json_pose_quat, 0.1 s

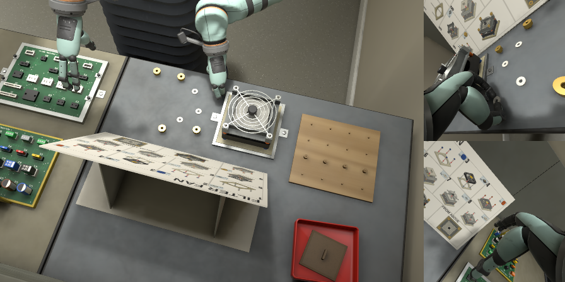R 462 15 244, 0 0 -100, 100 0 0, 81, tips 13 -10 103, 18 89 104, 3 90 105. L 309 255 -3, 0 0 -100, -88 -47 0, 5, tips 15 -26 90, 15 -51 91, 5 -37 59. Base. Camera 841 386 933, -38 -10 -92, -25 97 0
{"right": {"position": [0.462, 0.015, 0.244], "rotation": [0.000, -0.708, -0.706, 0.001], "gripper": 0.081, "thumb": [0.013, -0.010, 0.103], "index": [0.018, 0.089, 0.104], "middle": [0.003, 0.090, 0.105]}, "left": {"position": [0.309, 0.255, -0.003], "rotation": [0.001, -0.858, 0.514, 0.000], "gripper": 0.005, "thumb": [0.015, -0.026, 0.090], "index": [0.015, -0.051, 0.091], "middle": [0.005, -0.037, 0.059]}, "base": [0.000, 0.000, 0.000]}

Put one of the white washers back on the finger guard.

{"right": {"position": [0.462, 0.016, 0.244]}, "left": {"position": [0.308, 0.256, -0.003], "gripper": 0.003, "thumb": [0.015, -0.028, 0.089], "index": [0.015, -0.049, 0.091], "middle": [0.005, -0.037, 0.058]}}
